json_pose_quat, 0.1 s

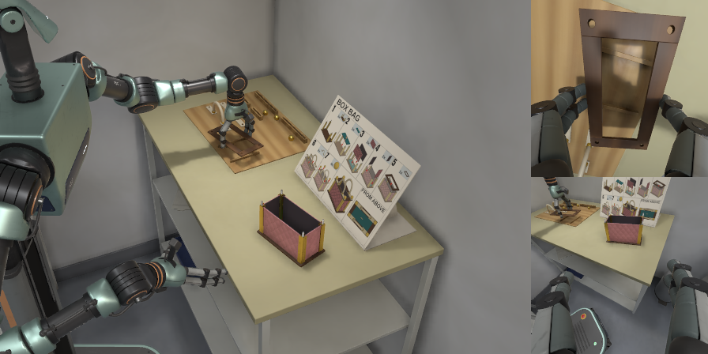R 411 -152 216, 50 71 -50, 82 -58 0, 126, tips 0 -75 146, 12 74 147, -12 74 147. L 480 599 61, 1 1 -100, -75 -66 -1, 96, tips 0 63 145, 12 -50 146, -12 -51 146. Base. Camera 559 -1125 1251, 1 78 -62, 100 0 1
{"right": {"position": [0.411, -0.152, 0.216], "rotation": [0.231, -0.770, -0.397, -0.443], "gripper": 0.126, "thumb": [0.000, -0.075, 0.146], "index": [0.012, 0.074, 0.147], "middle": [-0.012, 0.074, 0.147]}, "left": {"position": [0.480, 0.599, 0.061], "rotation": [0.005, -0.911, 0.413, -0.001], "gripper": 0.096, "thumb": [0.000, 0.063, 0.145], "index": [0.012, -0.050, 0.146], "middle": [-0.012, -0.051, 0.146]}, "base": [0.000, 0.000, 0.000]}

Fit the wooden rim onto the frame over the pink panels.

{"right": {"position": [0.412, -0.152, 0.216], "rotation": [0.232, -0.770, -0.396, -0.443]}, "left": {"position": [0.480, 0.598, 0.062], "rotation": [0.004, -0.911, 0.413, -0.001], "gripper": 0.081, "thumb": [0.000, 0.049, 0.146], "index": [0.012, -0.039, 0.146], "middle": [-0.012, -0.038, 0.146]}}
